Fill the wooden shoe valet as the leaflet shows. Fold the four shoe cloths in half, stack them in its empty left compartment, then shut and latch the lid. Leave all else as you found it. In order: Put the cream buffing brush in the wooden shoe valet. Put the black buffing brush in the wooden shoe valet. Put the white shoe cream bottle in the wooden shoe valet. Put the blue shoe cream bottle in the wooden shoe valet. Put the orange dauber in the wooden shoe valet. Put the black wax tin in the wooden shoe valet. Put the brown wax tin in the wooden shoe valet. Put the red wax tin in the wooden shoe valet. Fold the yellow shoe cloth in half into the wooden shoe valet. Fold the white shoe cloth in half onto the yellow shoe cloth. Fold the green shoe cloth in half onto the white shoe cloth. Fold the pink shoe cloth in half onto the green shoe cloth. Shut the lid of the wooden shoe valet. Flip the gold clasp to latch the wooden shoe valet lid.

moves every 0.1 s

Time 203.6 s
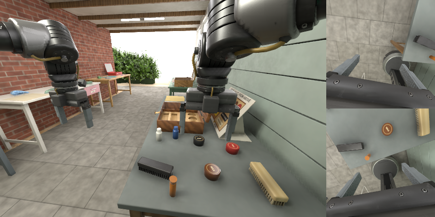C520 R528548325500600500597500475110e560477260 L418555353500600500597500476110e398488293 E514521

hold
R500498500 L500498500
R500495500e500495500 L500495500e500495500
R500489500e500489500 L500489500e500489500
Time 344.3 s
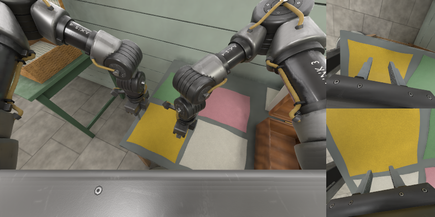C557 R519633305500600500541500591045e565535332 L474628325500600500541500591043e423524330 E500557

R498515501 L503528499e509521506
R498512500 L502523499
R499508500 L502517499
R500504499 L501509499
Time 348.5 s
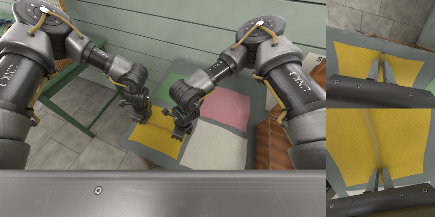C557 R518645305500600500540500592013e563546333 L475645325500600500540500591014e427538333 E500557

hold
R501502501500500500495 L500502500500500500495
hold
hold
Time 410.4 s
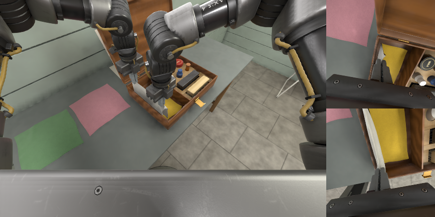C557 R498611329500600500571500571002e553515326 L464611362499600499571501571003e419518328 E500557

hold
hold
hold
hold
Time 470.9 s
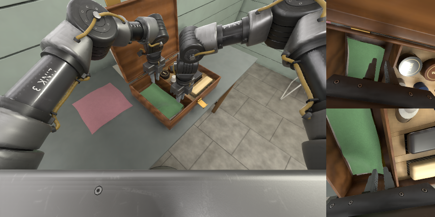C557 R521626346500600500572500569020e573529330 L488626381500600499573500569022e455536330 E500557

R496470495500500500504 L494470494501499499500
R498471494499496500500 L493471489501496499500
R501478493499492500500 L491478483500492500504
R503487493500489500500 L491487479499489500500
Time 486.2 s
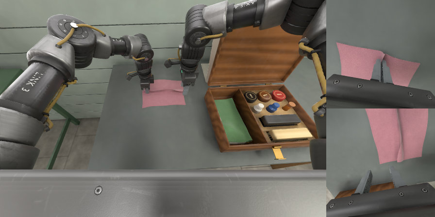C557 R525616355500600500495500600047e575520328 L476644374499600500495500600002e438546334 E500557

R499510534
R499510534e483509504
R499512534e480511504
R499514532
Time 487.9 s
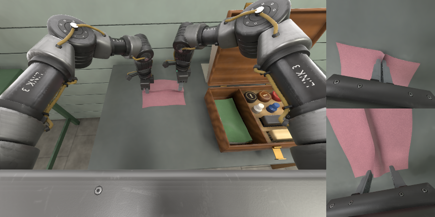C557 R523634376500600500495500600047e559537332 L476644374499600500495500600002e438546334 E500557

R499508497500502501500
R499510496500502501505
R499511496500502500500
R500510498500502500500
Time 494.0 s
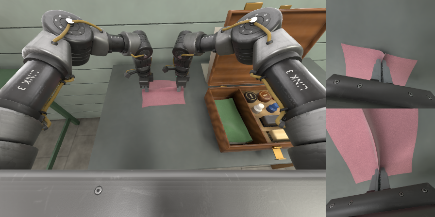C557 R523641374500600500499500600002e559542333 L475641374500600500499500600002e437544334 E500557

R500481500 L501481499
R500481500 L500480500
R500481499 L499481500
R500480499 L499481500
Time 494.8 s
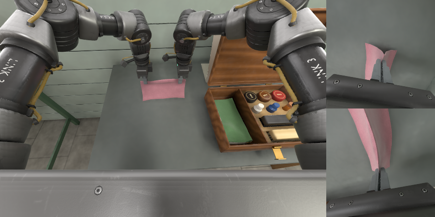C557 R523623374500600500499500600002e562531331 L475623374500600500500500600002e435532332 E500557

R500474499 L500473499
R499474498 L499474499
R497476494500502500500 L497476498500502500500
R495478489500505500500 L494479496500505500500
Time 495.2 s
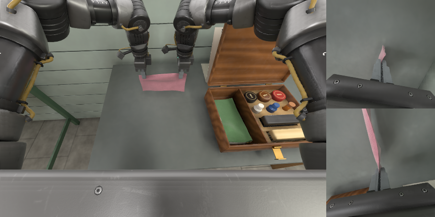C557 R522613373500600500501500600002e562524330 L475613374500600500501500600002e434525331 E500557

R491482480500508500500e505483495 L490482493499508500500
R487485473499510500500 L488485490499510500500
R484489468499512500500 L486489489500512500500
R483490468499513500500 L486490489500512500500
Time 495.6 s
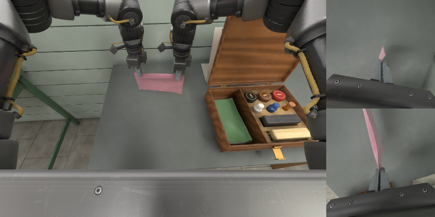C557 R518607364500600500514500599002e565519328 L470607371500600500514500599002e428519329 E500557

R482491468500513500500e500492497 L486491488500513500500
R482491468500512500500e496486495 L487491488500513500500
R482491468500512500500e494487495 L488491488500512500500
R482491468499512500500e493491497 L488491488500512500500
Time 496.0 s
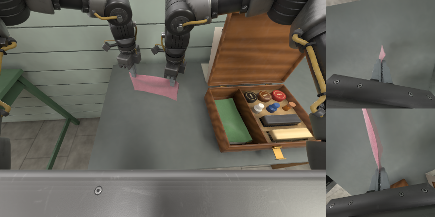C557 R509603349500600501533499594002e564514327 L464603365501600500533499594002e421514326 E500557

R481491468499513500500e492495498 L488491488500513500500
R480491469499513500500e488491496 L489491488499513500500
R480492469499513500500e485486493 L489491488499512501500
R480491469500512500500e485486493 L490491487500512501500
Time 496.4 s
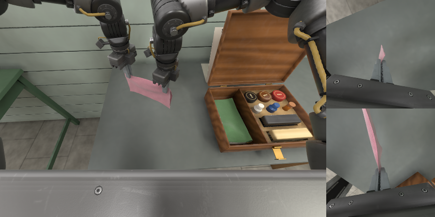C557 R501600336501600500550500587002e559510325 L460600360500600500550500587002e415510323 E500557

R480491469500512500500e485492495 L490491487500513500500
R479491469500513500500e484495496 L491491486500513500500e488487490
R478491470499513500500e482496496 L491491487500512500500
R479492471499512500500e482495495 L491491487500512500500
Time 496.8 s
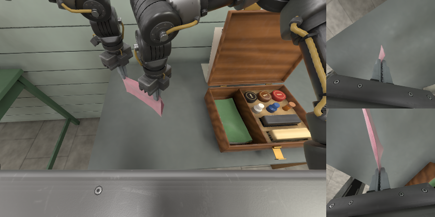C557 R492596324501600500565500576002e552507323 L456596355500600500564500577002e410505320 E500557

R483493476500510500500e484496495 L493493489499510500500
R487495482500507500500 L495495491499507500500
R493497491 L498497496500504500500
hold
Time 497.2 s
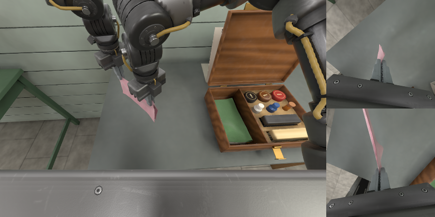C557 R488594318501600500571499571002e546506321 L454594352500600500571500571002e407503318 E500557

hold
hold
R500500500500501500500
hold
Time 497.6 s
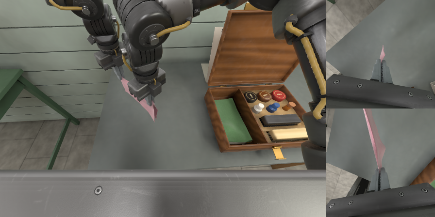C557 R488594318500600500571500570002e546506321 L454594352500600500571500570002e407503317 E500557

hold
B500500498
B500500491
B500500479
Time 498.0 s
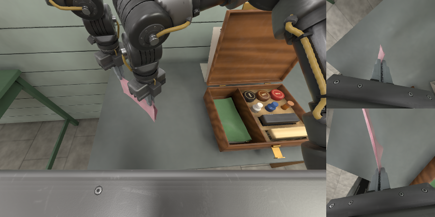C557 R488594318501600500571499570002e546506322 L454594352501600500571500570002e406503317 E500557

B500500466
R503499500 L503500500 B500500455
B500500445
L502499500 B500500438
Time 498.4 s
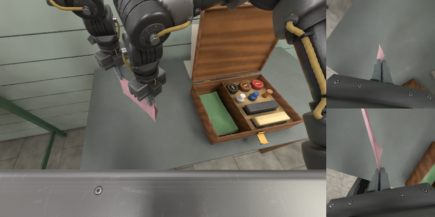C557 R488594318501600500571500570002e544506322 L455594352501600500571500570002e405503315 E500557

R501500499 L501499500 B500500432
B500500427
L501500500 B500500425
B500500423
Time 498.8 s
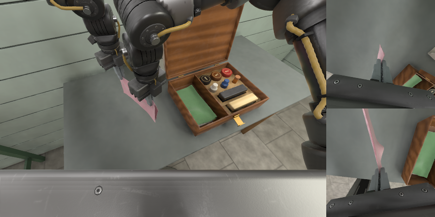C557 R488594318501600500571500570002e547506321 L455594352501600500571500570002e407503318 E500557

B500500424
B500500426
B500500432
B500500438
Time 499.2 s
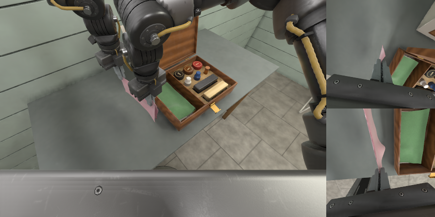C557 R488594318500600500571500570002e547506321 L455594352500600500571500570002e407503318 E500557

B500500448
B500500457
L498500499 B500500468
B500500479
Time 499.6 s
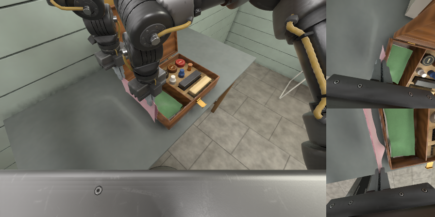C557 R488594318500600500571500570002e546506321 L455594352500600500571500570002e407503318 E500557

B500500490
R498500500 L498499500
hold
hold
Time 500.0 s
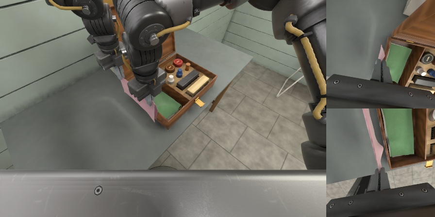C557 R488594318501600500571500570002e547506321 L454594352501600500571500570002e407503317 E500557

hold
hold
hold
hold
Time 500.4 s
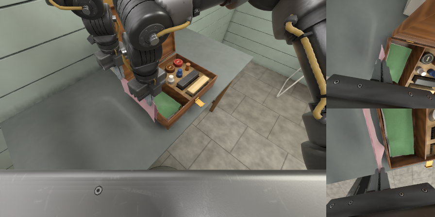C557 R488594318500600500571500570002e546506321 L454594352500600500571500570002e407503317 E500557

hold
hold
hold
hold
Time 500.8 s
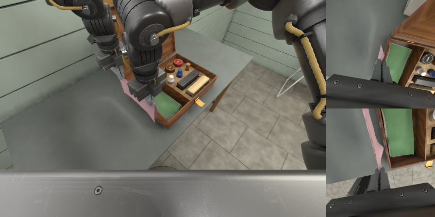C557 R488594318500600500571500570002e546506321 L454594352500600500571500570002e407503317 E500557

hold
hold
hold
hold
hold
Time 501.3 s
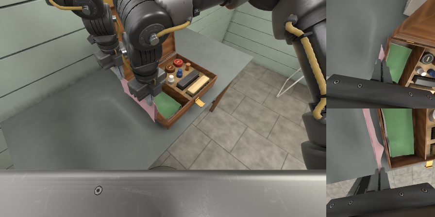C557 R488594318500600500571500570002e546506321 L454594352500600500571500570002e407503317 E500557

hold
hold
R505500505 L505500505
R511501511500499500500 L511500511
R515502514 L514500514
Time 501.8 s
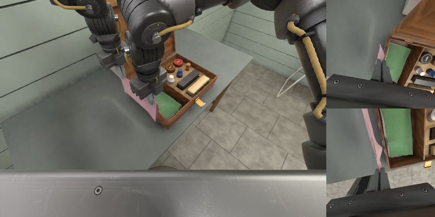C557 R489594319501600500571499570002e549506322 L456594353501600500571500570002e410503319 E500557

R516502515 L515500514
R515501514 L514499513
R513501513 L512499513
R510503511 L510501510
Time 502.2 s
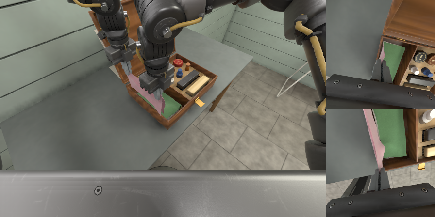C557 R496595326500600500571500571002e554507323 L462594360500600500571500570002e416504321 E500557

R509506509 L508503508
R508507507 L507504507
R507508507 L506505506
R504512504 L503509503
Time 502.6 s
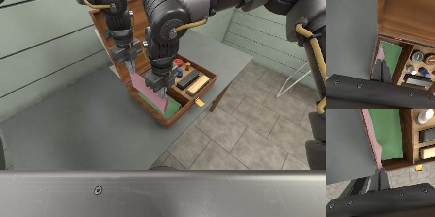C557 R499598329500600500571500571002e557509324 L465595362500600500571500570002e420506322 E500557

R501517501 L501514501
R500519500 L499517500500499501500
R499519499500500501500 L498517499
R499516499 L499514499500500500500
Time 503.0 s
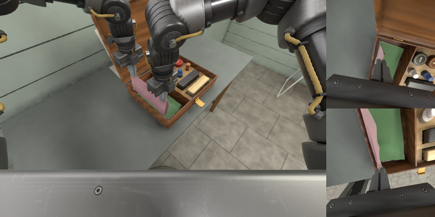C557 R499605329500600500571500571002e557515326 L465602363500600500570501571002e421509324 E500557

R499513498 L499512498
R498512497e495505501 L498511497
R497512497 L498511497
R497511498 L498511497
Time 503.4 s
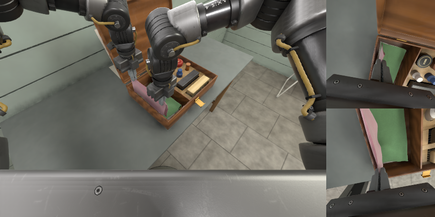C557 R498610329500600500570500571002e555517327 L464606362500600500571500571002e420512326 E500557

R498512498 L499511498
R500512499 L500511499
R500511500 L501510500
R500510501 L501510501
